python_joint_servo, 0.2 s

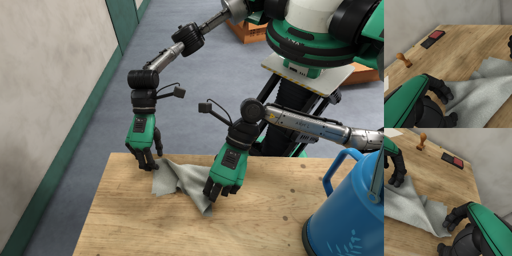R joints 70 22 -53 68 64 -63 3, 653 -47 926, -6 16 -99, 84 55 3, 31, tips 15 24 124, 23 69 125, 6 70 125, -10 40 66, -22 39 60. L joints 71 37 -68 100 33 -86 85, 588 119 918, 9 -12 -99, -90 -43 -3, 23, tips 16 -29 123, 24 -68 125, 6 -67 125, -10 -40 65, -22 -39 58. Torso joints 247. Camera 799 320 1464, -41 -53 -74, -75 65 -5
right.servo_j([1.229, 0.382, -0.924, 1.186, 1.123, -1.108, 0.053])
right.gripper.move(0.031)
right.move_thumb(0.015, 0.024, 0.124)
right.move_index(0.023, 0.069, 0.125)
right.move_middle(0.006, 0.070, 0.125)
right.move_ring(-0.010, 0.040, 0.066)
right.move_little(-0.022, 0.039, 0.060)
left.servo_j([1.234, 0.641, -1.184, 1.753, 0.575, -1.504, 1.475])
left.gripper.move(0.023)
left.move_thumb(0.016, -0.029, 0.123)
left.move_index(0.024, -0.068, 0.125)
left.move_middle(0.006, -0.067, 0.125)
left.move_ring(-0.010, -0.040, 0.065)
left.move_little(-0.022, -0.039, 0.058)
torso.move(0.247)

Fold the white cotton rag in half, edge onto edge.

right.servo_j([1.218, 0.379, -0.927, 1.179, 1.117, -1.093, 0.045])
right.move_index(0.023, 0.070, 0.125)
right.move_little(-0.021, 0.039, 0.060)
left.servo_j([1.225, 0.640, -1.187, 1.747, 0.567, -1.493, 1.478])
left.gripper.move(0.030)
left.move_thumb(0.015, -0.024, 0.124)
left.move_index(0.024, -0.070, 0.125)
left.move_middle(0.006, -0.069, 0.125)
left.move_ring(-0.010, -0.041, 0.066)
left.move_little(-0.021, -0.039, 0.060)
